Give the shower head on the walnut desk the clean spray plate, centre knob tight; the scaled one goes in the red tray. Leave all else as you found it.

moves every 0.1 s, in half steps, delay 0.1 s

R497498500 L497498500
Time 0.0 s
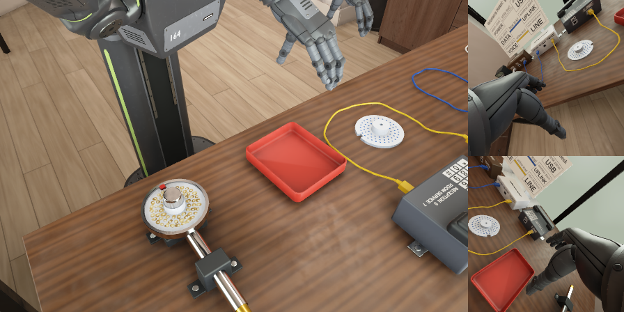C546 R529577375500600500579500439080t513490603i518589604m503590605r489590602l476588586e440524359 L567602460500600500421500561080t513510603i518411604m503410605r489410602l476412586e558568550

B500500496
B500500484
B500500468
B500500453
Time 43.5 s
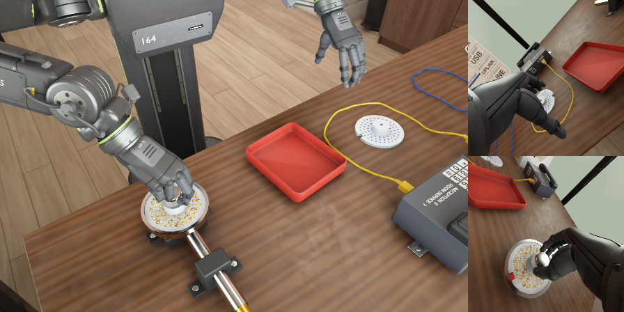C546 R473611341500600500591500458030t514517605i521559606m505560606r492534550l482533545e381548366 L550602412500600500454500589080t513510603i518411604m503410605r489410602l476412586e580568497

Rt499497500l501499502
Rr500500502l501499502
hold
Rr500500502l500500502
Rr500500502
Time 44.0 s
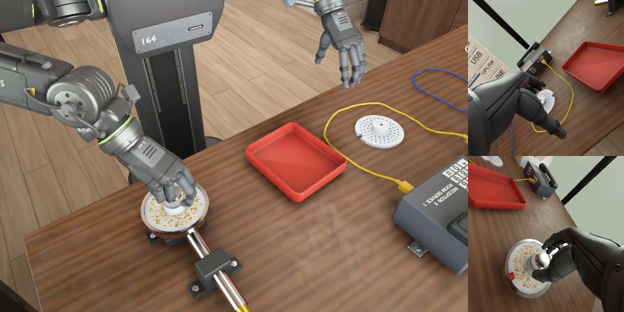C546 R473612341500600500591500458042t513511605i520567606m506566606r492533554l483532548e381548366 L550602412500600500454499589080t513510603i518411604m503410605r489410602l476412586e580568497

Ri500499500
R499500501500510500500l500500501
R499502501500528500500
R499502501500544500500
R499502501500554500500l500501501
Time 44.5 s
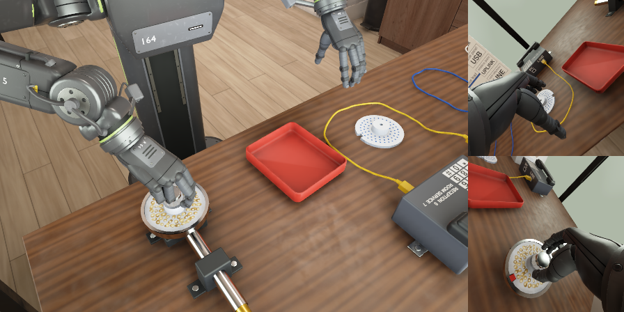C546 R473612341500600500587500451042t513512605i520567606m506566606r492533555l482532549e381548366 L550602412500600500454499589080t513510603i518411604m503410605r489410602l476412586e580568497

R500502503500558500500
R499504501500560500500
R499504501500550500500
hold
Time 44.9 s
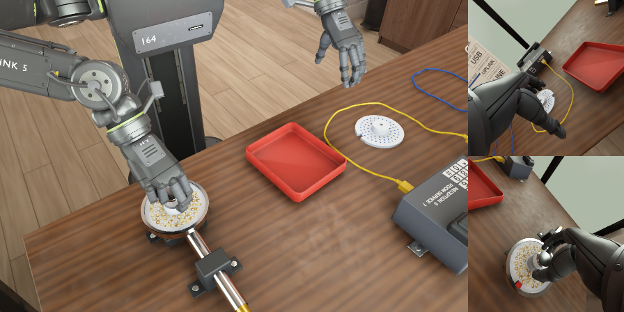C546 R473613341500600501567500426042t513512605i520566606m505566606r492533555l482533550e384547365 L550602412500600500454499589080t513510603i518411604m503410605r489410602l476412586e580568497

hold
hold
R499498501499502501500
hold
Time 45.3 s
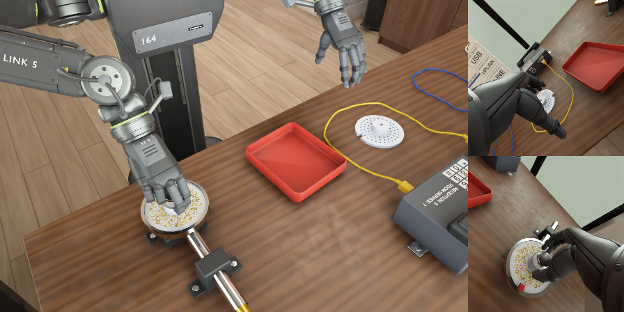C546 R473613341500600500560500420042t513512605i520566606m505566606r492533555l482533550e386547365 L550602412500600500454499589080t513510603i518411604m503410605r489410602l476412586e580568497

hold
hold
R479500485e482502505
R460500475e465504511
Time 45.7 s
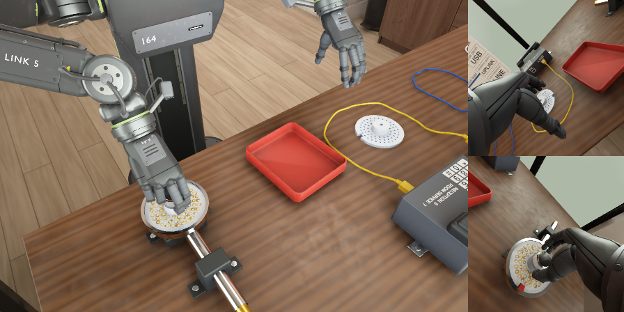C546 R473613341499600500560500420042t513512605i520566606m505566606r492533555l482533550e386547365 L550602412500600500454499589080t513510603i518411604m503410605r489410602l476412586e580568497

R459498494e463504512
R475498526e478498509
R508498549
R536500555
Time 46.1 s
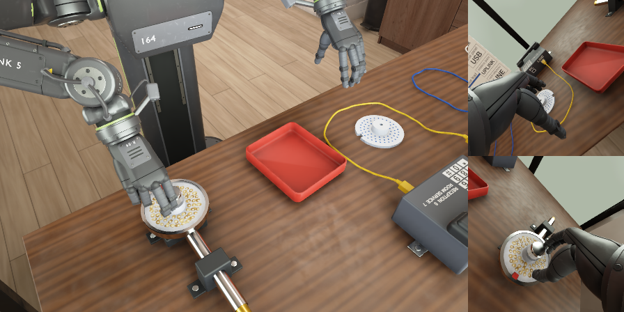C546 R468613341500600500560500420043t513512605i520568606m505566606r492533555l482533550e381547366 L550602412500600500454499589080t513510603i518411604m503410605r489410602l476412586e580568497

R559500537
R564500514i501492499
R549498484m501494499
R525498457i500499500
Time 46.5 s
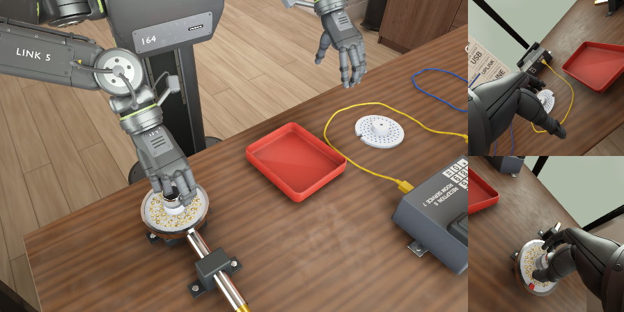C546 R476613345499600500559500420042t513512605i520566605m505568606r492533555l482533550e388545364 L550602412500600500454500589080t513510603i518411604m503410605r489410602l476412586e580568497

R489500445e492504500
R459500447i500501500e465506508
R441498468
R435498490t493505500
